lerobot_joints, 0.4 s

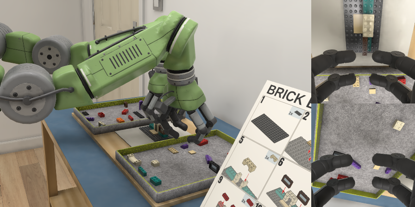R joints 9 -23 85 54 55 -131 -73, 522 -230 101, 22 11 -97, -42 91 0, 24, tips 18 -20 130, 18 20 131, -18 20 130, -18 -20 131. L joints -27 22 46 40 52 -137 -101, 557 -49 70, 0 0 -100, 100 -1 0, 20, tips 19 19 131, 18 -17 130, -18 -17 130, -18 17 131. Torso joints 664. Base. Camera 113 -865 425, 43 85 -31, 89 -45 1
{"right_j1.pos": 8.5, "right_j2.pos": -23.2, "right_j3.pos": 84.9, "right_j4.pos": 53.9, "right_j5.pos": 55.4, "right_j6.pos": -130.6, "right_j7.pos": -73.3, "right_grip.pos": 19, "right_thumb_x.pos": 18.4, "right_thumb_y.pos": -20.3, "right_thumb_z.pos": 130.3, "right_index_x.pos": 18.4, "right_index_y.pos": 19.6, "right_index_z.pos": 130.6, "right_middle_x.pos": -18.4, "right_middle_y.pos": 19.8, "right_middle_z.pos": 130.3, "right_ring_x.pos": -18.4, "right_ring_y.pos": -19.9, "right_ring_z.pos": 130.5, "left_j1.pos": -27.3, "left_j2.pos": 22.1, "left_j3.pos": 45.7, "left_j4.pos": 40.0, "left_j5.pos": 51.9, "left_j6.pos": -137.2, "left_j7.pos": -101.3, "left_grip.pos": 16, "left_thumb_x.pos": 18.6, "left_thumb_y.pos": 18.6, "left_thumb_z.pos": 131.2, "left_index_x.pos": 18.4, "left_index_y.pos": -17.2, "left_index_z.pos": 130.3, "left_middle_x.pos": -18.4, "left_middle_y.pos": -17.2, "left_middle_z.pos": 130.5, "left_ring_x.pos": -18.4, "left_ring_y.pos": 17.4, "left_ring_z.pos": 130.8, "t1.pos": 663.5, "forward.pos": 0.0, "left.pos": 0.0, "turn_left.pos": 0.0}

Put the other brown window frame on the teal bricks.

{"right_j1.pos": 8.5, "right_j2.pos": -23.2, "right_j3.pos": 84.8, "right_j4.pos": 53.9, "right_j5.pos": 55.4, "right_j6.pos": -130.5, "right_j7.pos": -73.4, "right_grip.pos": 19, "right_thumb_x.pos": 18.4, "right_thumb_y.pos": -20.0, "right_thumb_z.pos": 130.1, "right_index_x.pos": 18.4, "right_index_y.pos": 19.7, "right_index_z.pos": 130.5, "right_middle_x.pos": -18.4, "right_middle_y.pos": 19.9, "right_middle_z.pos": 130.3, "right_ring_x.pos": -18.4, "right_ring_y.pos": -19.9, "right_ring_z.pos": 130.4, "left_j1.pos": -27.3, "left_j2.pos": 22.0, "left_j3.pos": 46.3, "left_j4.pos": 39.8, "left_j5.pos": 52.4, "left_j6.pos": -137.8, "left_j7.pos": -100.9, "left_grip.pos": 19, "left_thumb_x.pos": 18.6, "left_thumb_y.pos": 20.2, "left_thumb_z.pos": 130.3, "left_index_x.pos": 18.4, "left_index_y.pos": -19.6, "left_index_z.pos": 130.5, "left_middle_x.pos": -18.4, "left_middle_y.pos": -19.5, "left_middle_z.pos": 130.6, "left_ring_x.pos": -18.4, "left_ring_y.pos": 19.8, "left_ring_z.pos": 131.0, "t1.pos": 663.6, "forward.pos": 0.1, "left.pos": 0.0, "turn_left.pos": 0.0}
